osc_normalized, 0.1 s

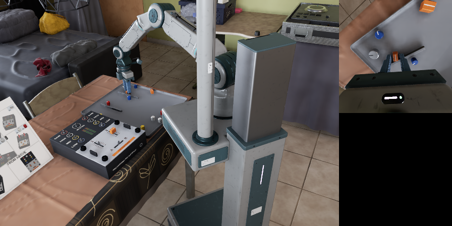R 646 247 34, 0 0 -100, -98 -19 0, 24. Base. Camera -800 528 842, 78 -28 -56, -37 -93 -6

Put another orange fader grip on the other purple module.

[0.000, 0.001, -0.005, 0.000, 0.000, 0.000, 0.56, 0.000, 0.000, 0.000]
